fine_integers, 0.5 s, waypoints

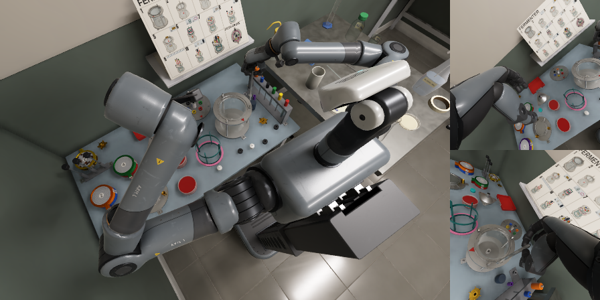R 521 -127 350, 1 0 -100, 74 68 1, 0, tips 16 35 107, 24 53 109, 6 45 64, -13 42 57. L 331 299 606, 0 0 -100, -100 0 0, 59, tips 17 -9 124, 27 -84 125, 6 -85 125, -16 -86 121. Base. Camera 9 293 1043, 35 -19 -92, -51 -86 -2
52097,-12683,35000,12577,28710,122,0,1641,3479,10721,2443,5255,10883,560,4498,6370,-1349,4211,5672,33133,29855,60618,-22213,22210,10,5946,1709,-898,12379,2699,-8448,12479,560,-8541,12462,-1604,-8550,12107,0,0,0

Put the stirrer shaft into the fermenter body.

53654,-4477,32587,10167,29658,150,0,1827,4285,10294,2348,4396,10328,560,4500,6362,-1326,4139,5697,33173,29874,60626,-22219,22214,5,5980,1717,-869,12379,2710,-8465,12479,560,-8587,12461,-1648,-8530,12107,1,0,0
